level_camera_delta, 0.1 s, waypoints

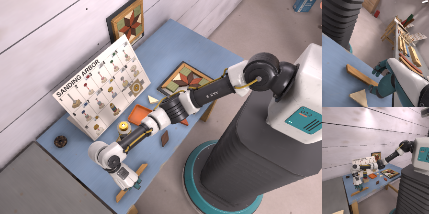R -96 1003 202, 0 100 0, 80 0 -60, 32, tips 15 24 124, 24 70 125, 6 70 125, -10 40 66, -22 39 60. Base. Camera 1051, 2 88 48, 100 -3 0

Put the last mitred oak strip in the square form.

R499508499500501500498t500502500i500498500m500498500r500500501l500500500 B500500501
